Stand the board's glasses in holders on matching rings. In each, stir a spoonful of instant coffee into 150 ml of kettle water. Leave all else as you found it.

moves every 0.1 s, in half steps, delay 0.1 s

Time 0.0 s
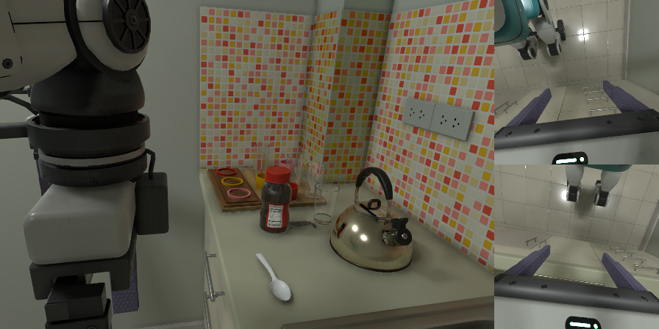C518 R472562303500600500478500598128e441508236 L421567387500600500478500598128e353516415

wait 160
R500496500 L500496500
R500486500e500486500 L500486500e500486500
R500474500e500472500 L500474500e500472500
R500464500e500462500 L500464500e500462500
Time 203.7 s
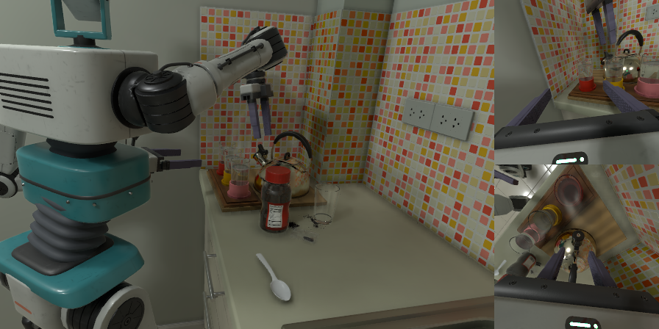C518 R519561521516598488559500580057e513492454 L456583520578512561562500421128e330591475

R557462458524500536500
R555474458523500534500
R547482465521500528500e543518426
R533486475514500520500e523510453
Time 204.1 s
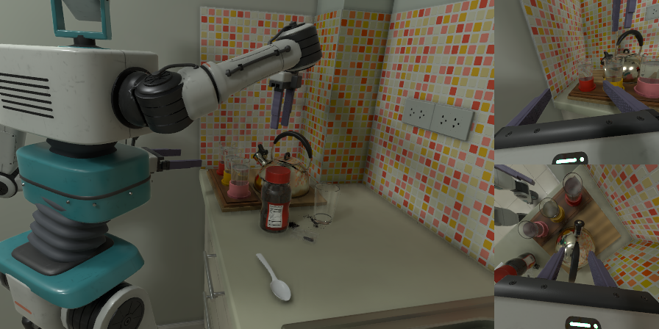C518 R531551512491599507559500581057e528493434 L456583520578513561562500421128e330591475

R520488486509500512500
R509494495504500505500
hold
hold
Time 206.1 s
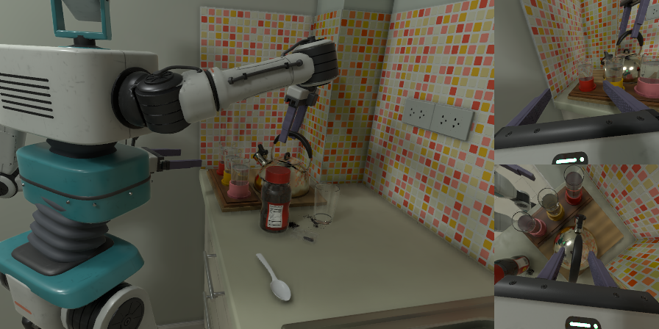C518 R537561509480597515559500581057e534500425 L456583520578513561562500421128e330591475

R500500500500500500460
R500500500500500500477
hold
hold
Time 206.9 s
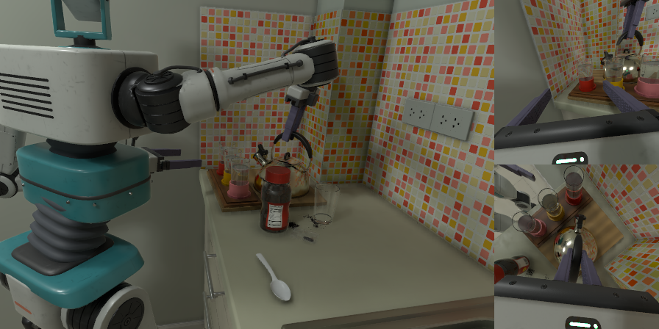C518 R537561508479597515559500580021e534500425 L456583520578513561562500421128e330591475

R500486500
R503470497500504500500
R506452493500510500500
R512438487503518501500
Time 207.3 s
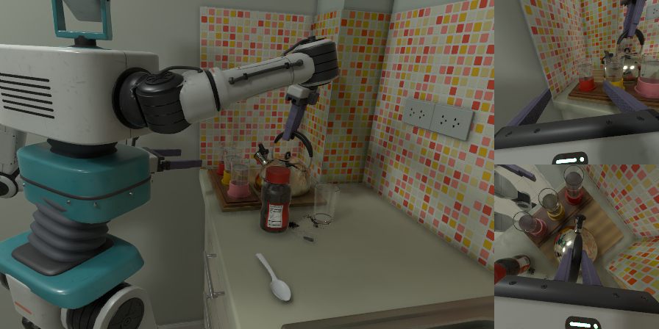C518 R537559508480597514560501580021e534499425 L456583521578513561562501421128e330591475

R520438480503524501500
R526444473502530499500
R529450470502534499500
R527454471503534501500e501480463
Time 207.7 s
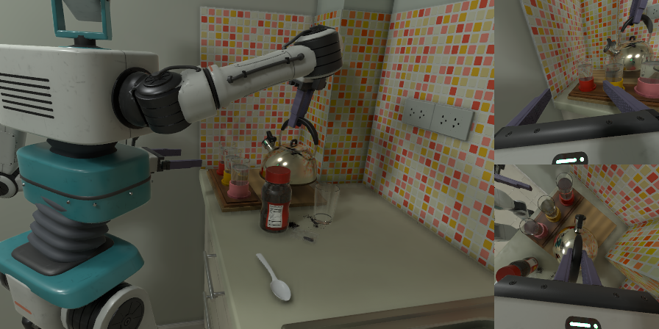C518 R542547504483597518574500567021e534495420 L456583520578513561562500421128e330591475

R527460471501534502500
R526464471500536500500
R524468472502536499500
R521472471503536501500
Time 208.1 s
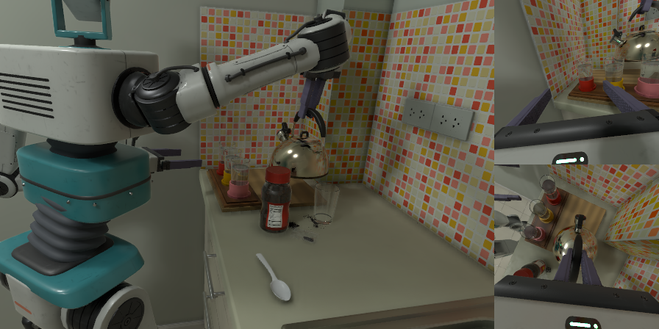C518 R548539498489597522590500544021e534491413 L456583520578513561562501421128e330591475

R519476471501534502500
R519480471500534500500
R518480474502536499500
R516482473503534501500
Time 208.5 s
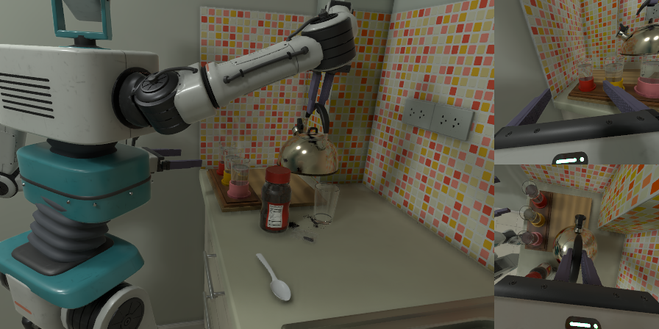C518 R553535491495597524598500518021e535490406 L456583520578513561562501421128e330591475

R516484473501534502500
R517488472500536500500e497494475
R516488475502536499500e497494474
R514488474502534499500
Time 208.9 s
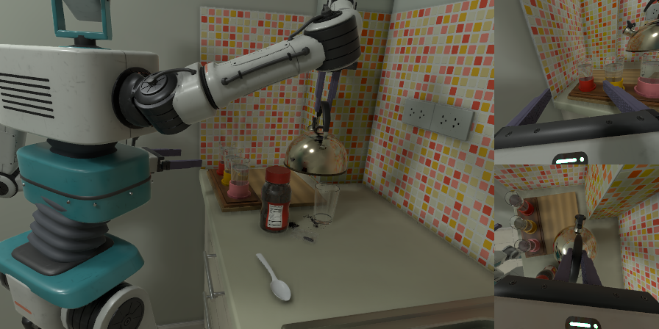C518 R557533485502597525599500490021e534490400 L456583520578513561562501421128e330591475

R515490471500534500500
R516494473500536500500
R514492475502534499500
R514492474503534501500
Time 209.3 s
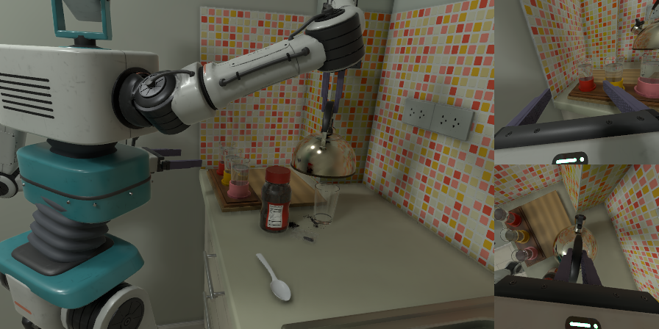C518 R561532479509597523593500463021e534490395 L456583520578513561562501421128e330591475

R515492471501536502500
R515494471500536500500
R516494473501534497500
R516494473502534499500
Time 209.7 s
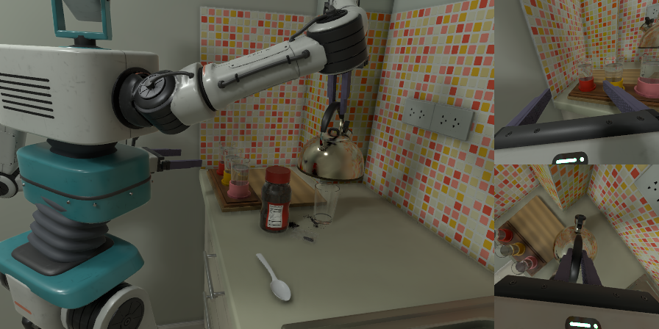C518 R564532473515597520579501438021e534491392 L456583520578513561562501421128e330591475

R515494471500536500500e497494491
R515494471500536500500e497494491
R516492473501534497500e499500492
R515492471502534499500e499500492
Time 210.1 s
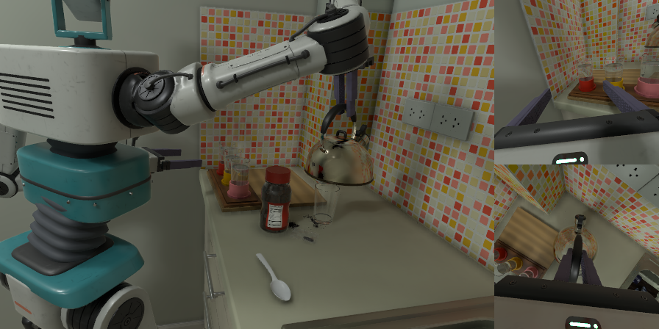C518 R568532467520597515559500419021e534491389 L456583520578513561562501421128e330591475

R515494471500536500500e498498494
R515494471500536500500e499496496
R516492473499534498500
R516492473501534497500
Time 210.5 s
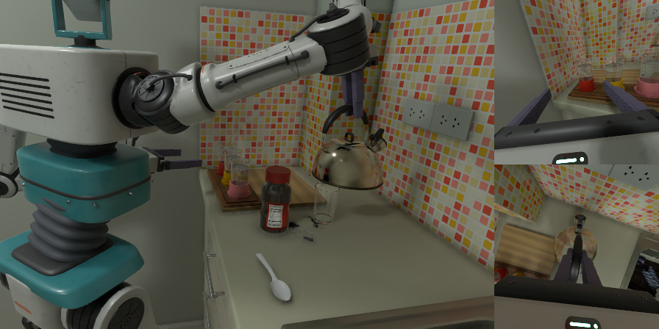C518 R572532461523597509534500406021e534491388 L456583520578513561562501421128e330591474

R515492471501536497500
R515492471500536500500
R515494471500534500500
R515494471499534498500
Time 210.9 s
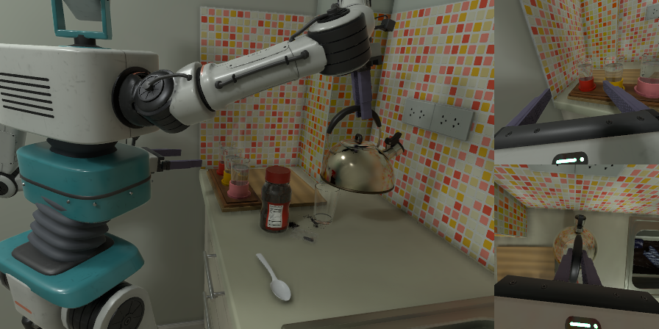C518 R576531454525597502506500400021e534491387 L456583520578513561562501421128e330591474

R515494471499536498500
R513496472499536498500
R512498474499536498500
R511498472499536498500
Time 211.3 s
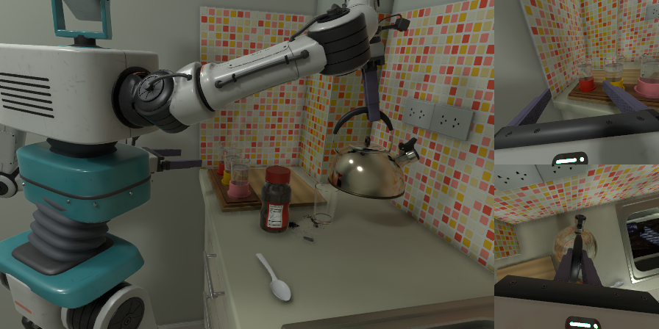C518 R580531448525597495478500402021e534491387 L456583520578513561562501421128e330591474

R511498472500534500500e496492500
R511500472500534500500
R510500475499536498500
R508506476499536496500
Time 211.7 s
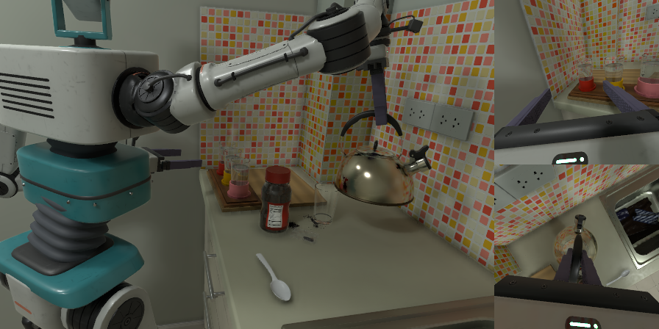C518 R583533442522597488452500412021e533491387 L456583520578513561562501421128e330591474

R505508474499534498500
R504510475500534500500
R502512476500536500500
R501516478499536498500
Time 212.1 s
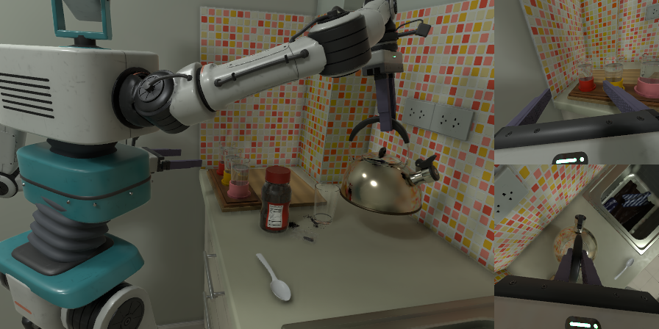C518 R584536436518597482430500429021e534492387 L456583520578513561562501421128e330591475

R499520479499534498500
R496526478498534501500
R492530479498536501500
R491534482500536500500
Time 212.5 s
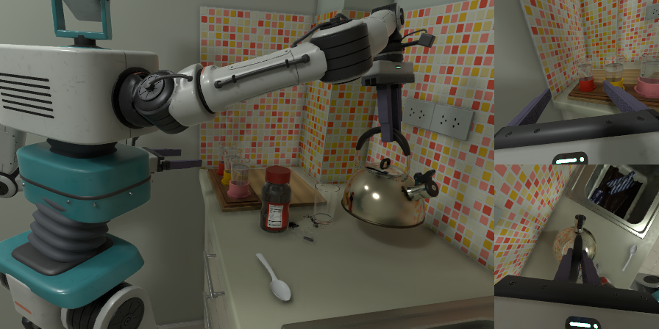C518 R585541432514597479414501448021e535495386 L456583520578513561562501421128e330591475

R488540485500534500500
R486546486498532501500
R484544487498530501500
R489524493
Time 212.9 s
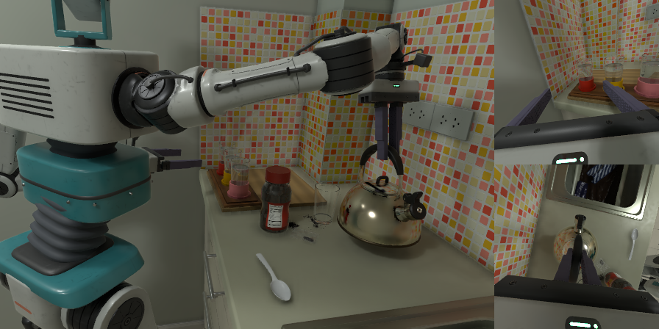C518 R583552428506597475403500477021e536500384 L456583520578513561562501421128e330591475

R496502500500504500500
hold
R498494501
R497498499497502499500
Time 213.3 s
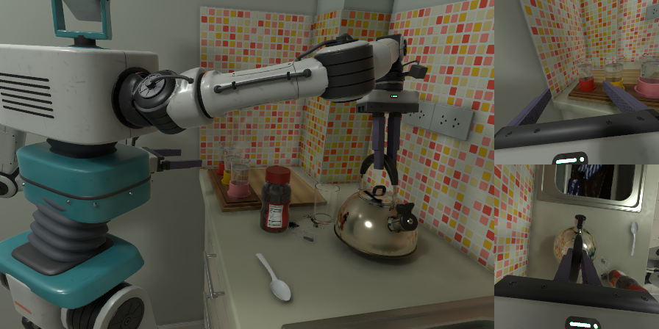C518 R581556427504597475401500484021e536502383 L456583520578513561562501421128e330591475

R495514498497508499500
R492530496500512500500
R494532496e504526492
R497522497
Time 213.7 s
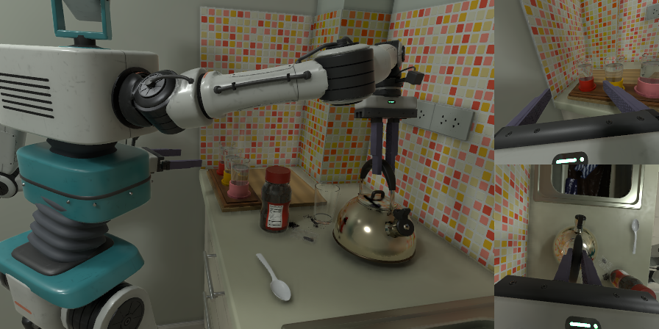C518 R581560426503597475401500490021e536503382 L456583520578513561562501421128e330591475

R498510501498502501500
R498506501500502500533
hold
hold
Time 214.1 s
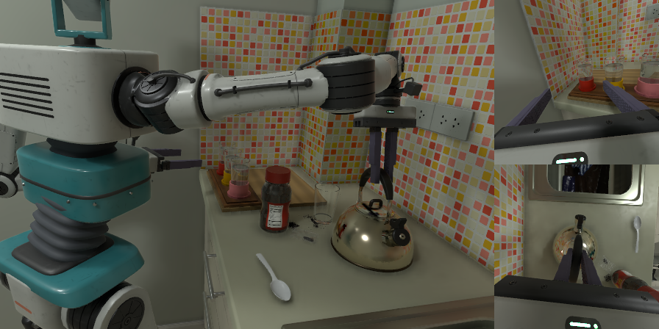C518 R580564426502597475400500491021e537506381 L456583520578513561562500421128e330591474

hold
hold
hold
hold
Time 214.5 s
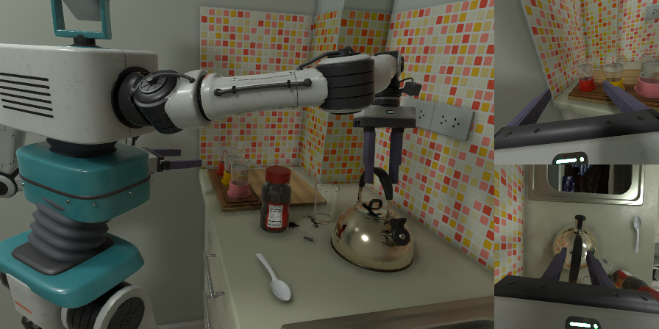C518 R580564426502597475400500491054e537506381 L456583520578513561562500421128e330591474

hold
R498490501 L508496493500504500500
R497478503500498500500 L517494483500508500500
R489462511501494502500 L527490471501514497500
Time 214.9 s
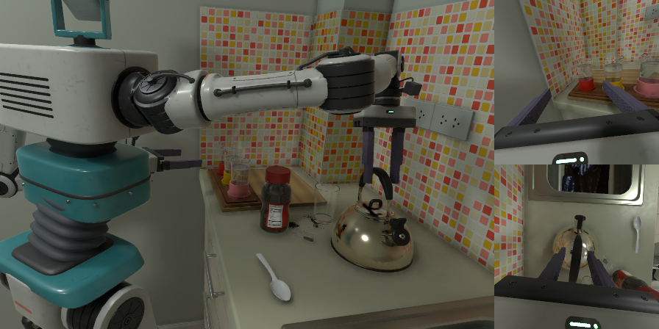C518 R580564426502597475400500491054e537506381 L457583520579513561561500421128e331591475

R477452519501488502500 L542486457502522495500
R463450533503480503500 L554480444504528492500
R449454547504472505500 L559476435503530490500
R436470556505466507500 L554478439505528490500
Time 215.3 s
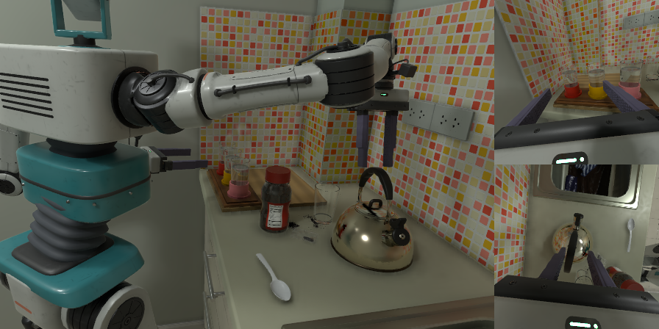C518 R575554430503597477402499482054e536503382 L466580511587508548548500412128e334591479

R429486563505462509500e499484515 L546482451505524492492
R426500566505460507500e498480518 L530488465504518492500
R426510566507460506500 L518492478502512495500
R424516567507460506500 L508496488
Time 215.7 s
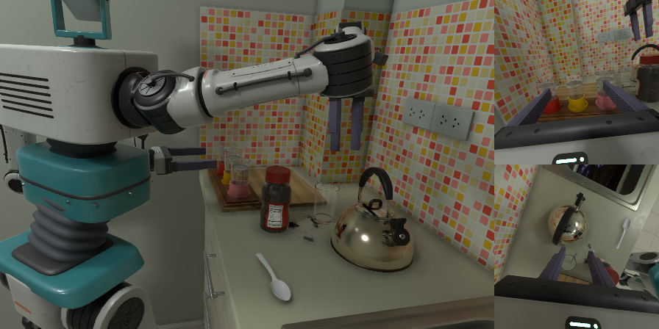C518 R560550444505598481411496454054e536499386 L476576500595501532532500405128e339592483

R428518565507460506500
R436516558505466507500
R445512548504472505500
R459508534503478503500
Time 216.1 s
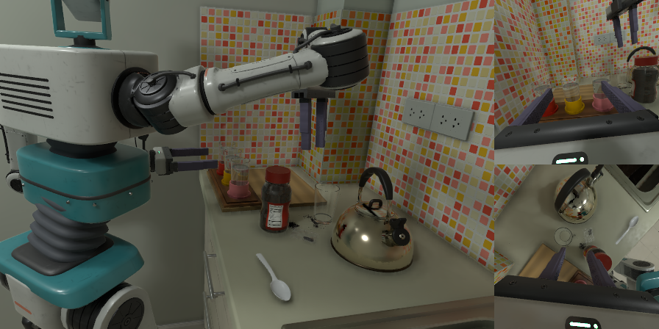C518 R544554458506599486428495430054e536497393 L477575498595500530530501405120e340592484

R476504522503486503500
R489502511
hold
hold
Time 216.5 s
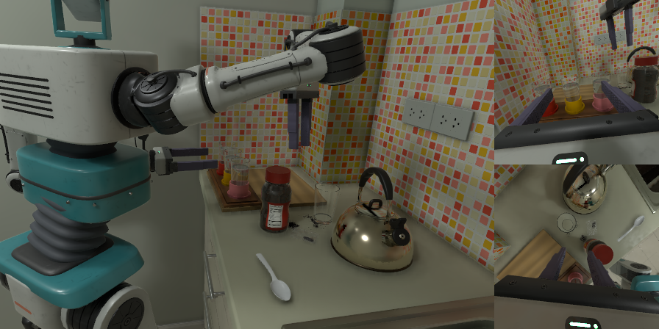C518 R538555463506599489437495422054e536496396 L477575498595500530530501405120e340592484

hold
B495500500
B483500500
B468500500
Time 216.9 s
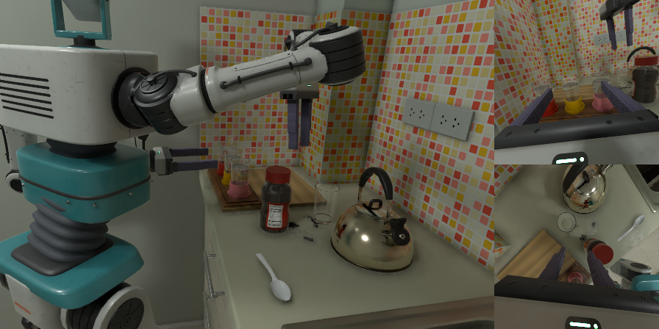C518 R538555463506599489437495423054e536496395 L477575498595500530530500405120e339592484

B460500500
B464500500
L501500502 B477500500
hold
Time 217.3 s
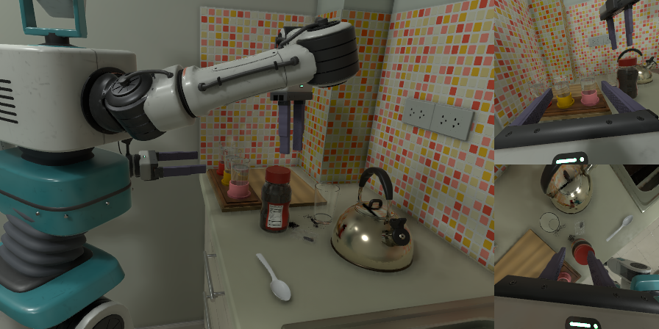C518 R530554449506599489437495423054e529496382 L469575484596500530530501404120e331592471

R504502505500500500500
hold
hold
hold
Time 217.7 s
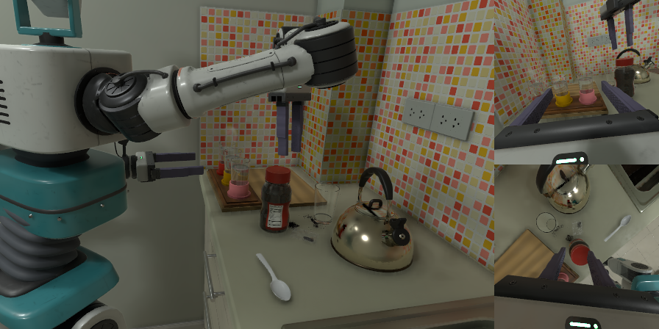C518 R529555448506599489437495423054e528496380 L468575483595500530530500405120e331592469

hold
hold
R497502499501494502538
R497502499501484502500
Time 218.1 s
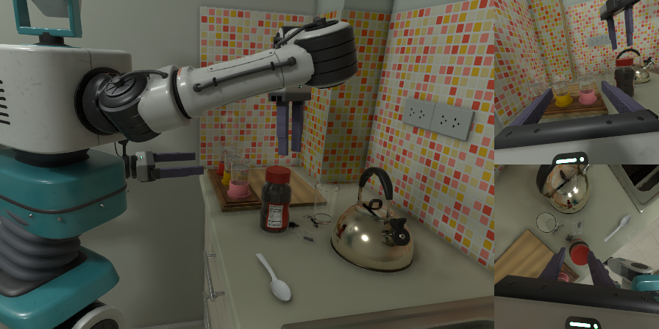C518 R529555448506599489437495423054e528496381 L468575483595500530530501405120e331592469

R496504500501472504500
R491508499502462506500
R489510498505452507500
R488510496505444509500
